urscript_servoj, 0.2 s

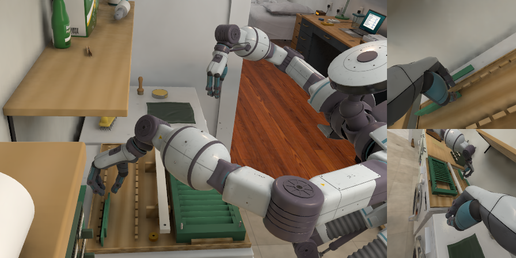R joints 95 90 -34 119 117 -77 -22, 551 -401 189, 0 0 -100, 58 82 0, 0, tips 22 51 153, 33 64 154, 9 63 154. L joints 133 31 -92 83 60 -67 59, 962 81 75, 9 1 -100, -100 0 -9, 17, tips 22 -40 153, 30 -77 154, 6 -77 155. Torso joints 270. Base. Camera 873 1059 825, -14 -87 -48, -99 12 7
servoj([1.6614, 1.5692, -0.5908, 2.0766, 2.0349, -1.3459, -0.3914]) # right
rq_move(255) # right
set_thumb([0.022, 0.051, 0.153]) # right
set_index([0.033, 0.064, 0.154]) # right
set_middle([0.009, 0.063, 0.154]) # right
servoj([2.3175, 0.5387, -1.6126, 1.4487, 1.0436, -1.1746, 1.0310]) # left
rq_move(219) # left
set_thumb([0.022, -0.040, 0.153]) # left
set_index([0.030, -0.077, 0.154]) # left
set_middle([0.006, -0.077, 0.155]) # left
set_torso([0.270])
set_base([0.000, 0.000, 0.0000])

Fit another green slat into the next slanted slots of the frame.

set_thumb([0.022, 0.052, 0.152]) # right
set_index([0.033, 0.063, 0.154]) # right
set_middle([0.009, 0.062, 0.154]) # right
servoj([2.3091, 0.5439, -1.6139, 1.4609, 1.0333, -1.1727, 1.0410]) # left
set_thumb([0.021, -0.040, 0.153]) # left
set_index([0.030, -0.076, 0.154]) # left
set_base([0.000, 0.000, 0.0001])
